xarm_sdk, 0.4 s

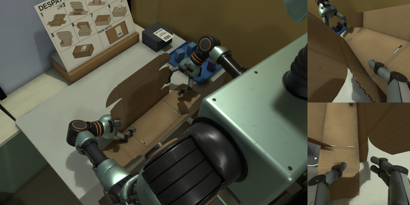R 507 -166 53, 14 54 -83, 95 16 26, 56, tips 0 -38 146, 12 35 146, -12 36 146. L 480 83 32, -2 -89 -46, -76 32 -57, 48, tips 0 32 145, 12 -33 147, -12 -33 146. Base. Camera -22 375 926, 47 -38 -80, -60 -80 3
right.set_servo_cartesian([507.2, -166.0, 52.6, 162.2, -29.7, 108.5])
right.set_gripper_position(377)
right.move_thumb(0.0, -37.6, 145.5)
right.move_index(11.5, 35.5, 146.4)
right.move_middle(-11.5, 35.5, 146.4)
left.set_servo_cartesian([479.5, 83.2, 32.3, -129.0, -42.8, -152.6])
left.set_gripper_position(322)
left.move_thumb(0.0, 31.6, 144.8)
left.move_index(11.5, -33.3, 146.5)
left.move_middle(-11.5, -33.3, 146.3)
base.move(0.0, 0.0, 0.0)

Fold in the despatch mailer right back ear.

right.set_servo_cartesian([480.0, -161.5, 43.6, 178.9, -30.2, 100.0])
right.set_gripper_position(451)
right.move_thumb(0.0, -42.6, 145.5)
right.move_index(11.5, 41.5, 146.4)
right.move_middle(-11.5, 41.5, 146.4)
left.set_servo_cartesian([476.0, 83.8, 19.7, -129.3, -42.2, -152.1])
left.set_gripper_position(480)
left.move_thumb(0.0, 56.1, 146.5)
left.move_index(11.5, -31.3, 146.2)
left.move_middle(-11.5, -33.5, 146.1)
base.move(0.1, 0.0, 0.0)
